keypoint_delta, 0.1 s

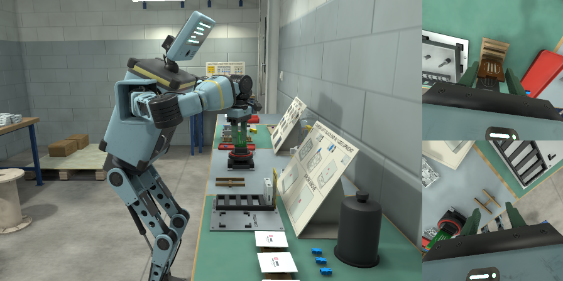R 102 302 1217, 0 100 0, -54 0 -84, 56. L 200 415 1998, 0 100 1, -6 1 -100, 59. Base. Camera 506, 0 24 97, 100 1 0

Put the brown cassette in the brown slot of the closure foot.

L500501500501500515499501485 B500500500
